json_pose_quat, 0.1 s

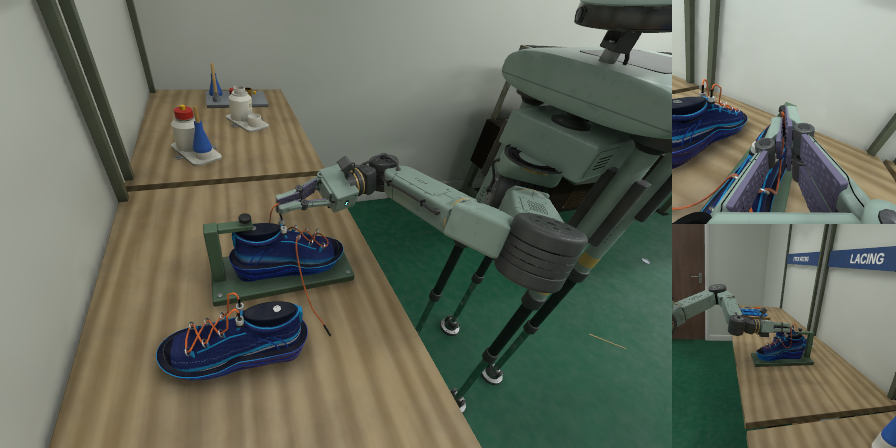R 764 -146 185, 100 3 -8, 6 -96 29, 2. Base. Camera 960 341 577, -43 -64 -64, -87 48 10
{"arm": {"position": [0.764, -0.146, 0.185], "rotation": [0.088, 0.725, 0.120, 0.672], "gripper": 0.002}, "base": [0.000, 0.000, 0.000]}

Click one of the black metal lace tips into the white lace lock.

{"arm": {"position": [0.764, -0.146, 0.182], "gripper": 0.000}}
